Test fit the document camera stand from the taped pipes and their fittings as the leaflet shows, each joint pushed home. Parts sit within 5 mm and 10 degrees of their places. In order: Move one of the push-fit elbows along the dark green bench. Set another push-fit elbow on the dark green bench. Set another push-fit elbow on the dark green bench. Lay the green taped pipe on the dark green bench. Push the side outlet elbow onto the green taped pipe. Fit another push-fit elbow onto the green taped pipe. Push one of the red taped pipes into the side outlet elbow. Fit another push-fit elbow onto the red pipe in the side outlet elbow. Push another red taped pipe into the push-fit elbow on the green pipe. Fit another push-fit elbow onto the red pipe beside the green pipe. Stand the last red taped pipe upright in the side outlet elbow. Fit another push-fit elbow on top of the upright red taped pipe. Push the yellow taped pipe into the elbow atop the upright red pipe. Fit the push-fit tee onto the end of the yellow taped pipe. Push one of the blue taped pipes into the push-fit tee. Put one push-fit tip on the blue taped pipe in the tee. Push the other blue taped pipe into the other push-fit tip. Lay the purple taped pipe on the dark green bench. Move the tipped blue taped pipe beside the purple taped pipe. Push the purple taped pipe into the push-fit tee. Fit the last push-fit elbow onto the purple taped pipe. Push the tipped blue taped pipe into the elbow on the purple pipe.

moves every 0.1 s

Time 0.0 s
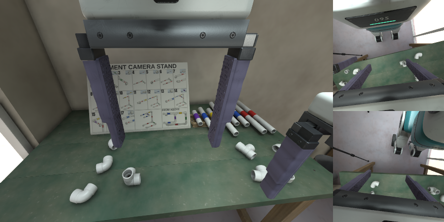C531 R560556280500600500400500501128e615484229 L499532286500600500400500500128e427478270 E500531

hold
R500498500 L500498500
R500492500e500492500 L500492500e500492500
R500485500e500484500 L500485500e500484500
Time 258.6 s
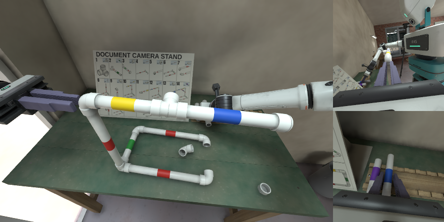C544 R555625381506577564600500491036e602534300 L449544307599500484484500401012e369539244 E490544

hold
hold
hold
R500499500
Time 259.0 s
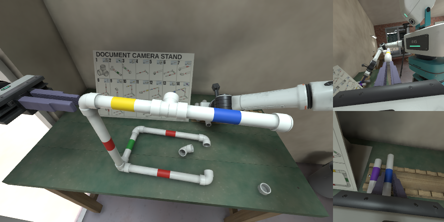C544 R554625381506577564600500490026e602534300 L449544307599500484484500401012e369539244 E490544

R500494500
R500487500
R501478499
R502473495498500501500
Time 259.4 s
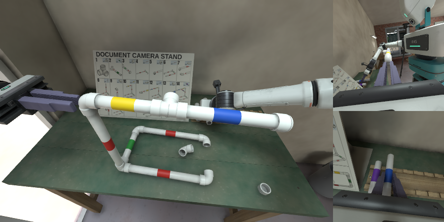C544 R555619381506577564600500490026e604531299 L449544307599500484484500401012e369539244 E490544

R505476487494502503500
R507483478491504505500e514485488
R510490470488506506500e514487487
R512495465485507507500
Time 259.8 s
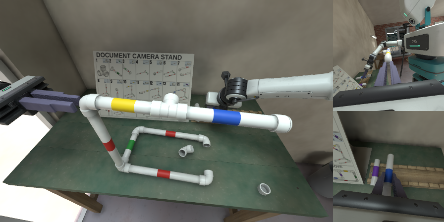C544 R558611372504584553599506484026e610525294 L449545307599500484484500401012e369539244 E490544

R513496463484507508500
R512495463484507508500
R512496462483506508500
R512495463483506508500
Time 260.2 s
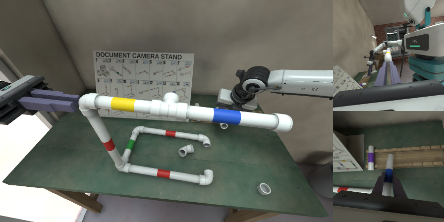C544 R563609356497595531595512472026e618524285 L449545307599500484484500401012e369539244 E490544

R511495463484507508500
R511494463484507508500e513499482
R512493463484507508500
R512494463484507508500
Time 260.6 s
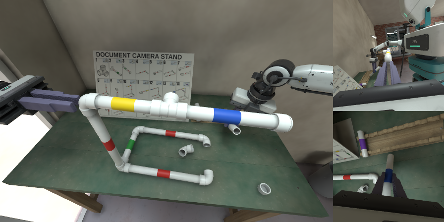C544 R568606339486599509590516459026e625525277 L449545307599500484484500401012e369539244 E490544

R511494463484507508500
R511493463483506508500
R511492463484506508500
R511492463484507508500
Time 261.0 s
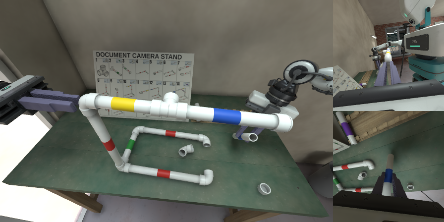C544 R573603322473596487583516446026e630529267 L449545307599500484484500401012e369539244 E490544

R512492463484507508500
R511492464484506508500
R511492464484506508500
R511491465484506508500
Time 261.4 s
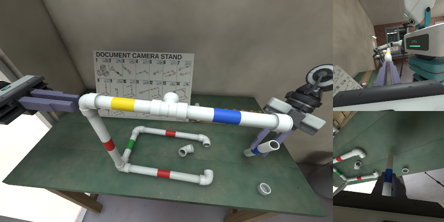C544 R577600308461587471576512436026e634533258 L449545307599500484484500401012e369539244 E490544

R511491465484506508500
R511491465484506507500
R510493467484506507500
R509496471486505507500
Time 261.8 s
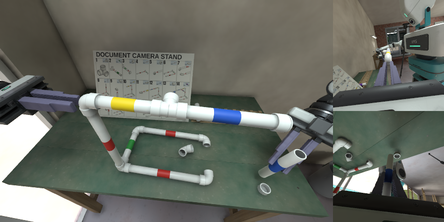C544 R583596291446571454567503426026e636536249 L449545307599500484484500401012e369539244 E490544

R506505481491503504500
R502512491496501502500
R501509498
R501503500
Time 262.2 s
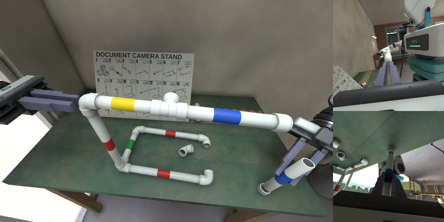C544 R584599285441564450565500424026e636536247 L449545307599500484484500401012e369539244 E490544

hold
hold
hold
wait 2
R500502501500501499500
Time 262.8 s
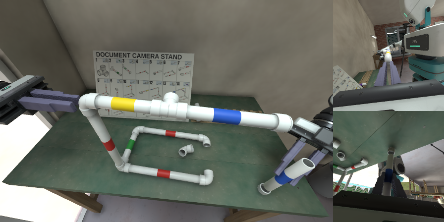C544 R584599285442564450565500424026e636536247 L449545307599500484484500401012e369539244 E490544

R500505501
R500509500
R500511500500500499500
R500510500
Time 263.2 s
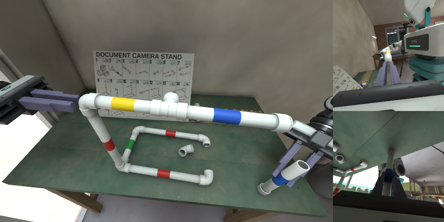C544 R584603286442565451564499423026e636536248 L449545307599500484484500401012e369539244 E490544

R500509501
R500509500
R500509500
R500509500
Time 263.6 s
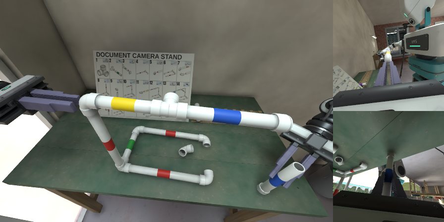C544 R584606286441564451564500423026e636536250 L449545307599500484484500401012e369539245 E490544

R502513500
R503516499
R503519499
R503518498
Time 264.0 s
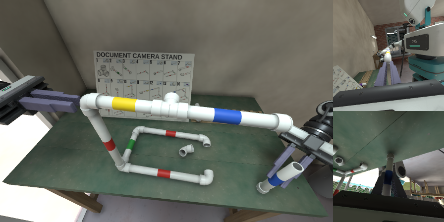C544 R584608287441564451564500423026e636536252 L449545307599500484484500401012e369539245 E490544

R503516498
hold
hold
hold
hold
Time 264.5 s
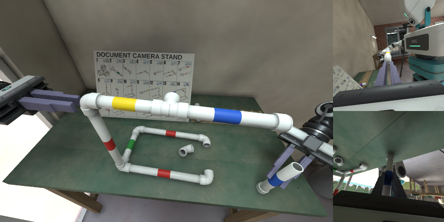C544 R584608286440563450564500423026e636536253 L449545307599500484484500401012e369539245 E490544

hold
hold
hold
hold
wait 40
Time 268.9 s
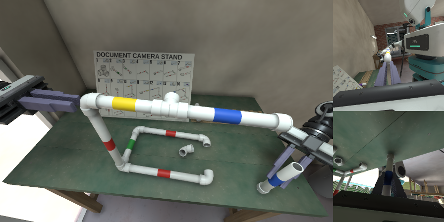C544 R584608286441563450564500424026e636536253 L449545307599500484484500401012e369539245 E490544

hold
hold
hold
hold
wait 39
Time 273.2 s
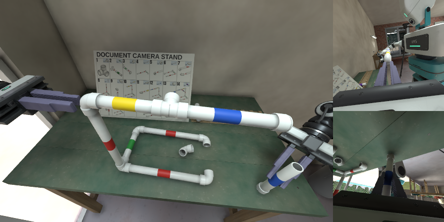C544 R584608286441563450564500424026e636536253 L449545307599500484484500401012e369539245 E490544

hold
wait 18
R503512499
R502511499501500497518
R501508500
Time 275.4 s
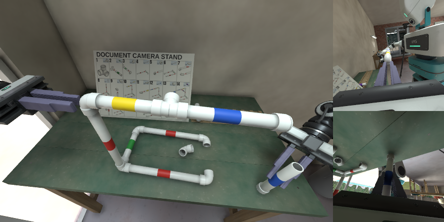C544 R584608286441563450565500424026e635536252 L449545307599500484484500401012e369539245 E490544

R501505500
R501503500
R500502500
R499498500
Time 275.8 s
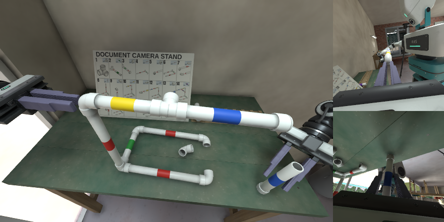C544 R584608286442565450564499423044e635536251 L449544307599500484484500401012e369539244 E490544

hold
hold
R500500501
R503497503
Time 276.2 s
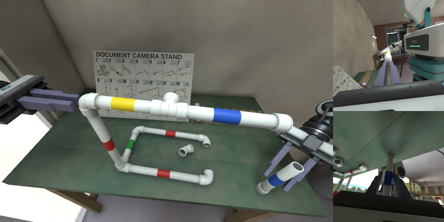C544 R584608286442565450564499423044e635536251 L449544307599500484484500401012e369539244 E490544

R506493506
R511487511
R515483515501500499500
R510486519504498498500
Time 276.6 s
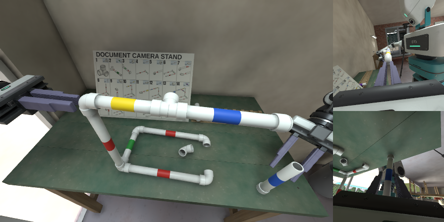C544 R589602292443566451564500424044e635535253 L449544307599500484484500401012e369539244 E490544

R502493522507496496492
R492500525511495494500
R485505527514494493500
R483507528515494493500
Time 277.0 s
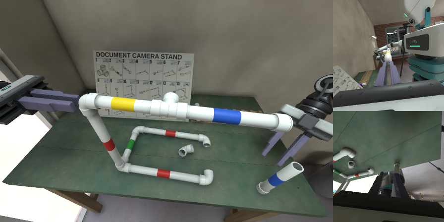C544 R585602303454579460571506430036e634534258 L449545307599500484484500401012e369539244 E490544

R482508529515494493500
R482508529515494492500
R482507529516494492500e493493515
R482506529516494493500e493491515
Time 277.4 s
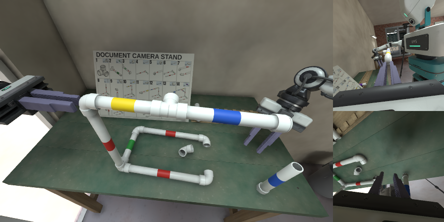C544 R577605316467591476579512440036e631532265 L449545307599500484484500401012e369539244 E490544

R482506529516493493500e493492515
R482507529515494492500e492496517 L500501500
R482506529515494492500e491496517
R482505530516494493500
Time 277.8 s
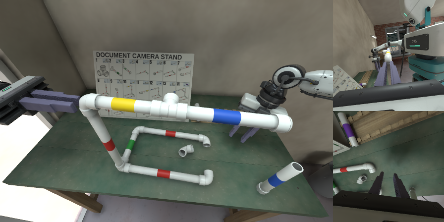C544 R569608329480598495586515451036e627529273 L449545307599500484484500401012e369539244 E490544

R482505530516494493500
R482505530515493492500
R482504530515493492500
R482504530516494492500
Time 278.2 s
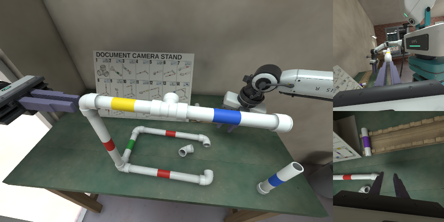C544 R561610343492598517592514464036e622527281 L449545307599500484484500401012e369539244 E490544

R482504529516494492500
R481504530516493493500
R481504530515493493500e481498520
R482503529515494492500e478497521
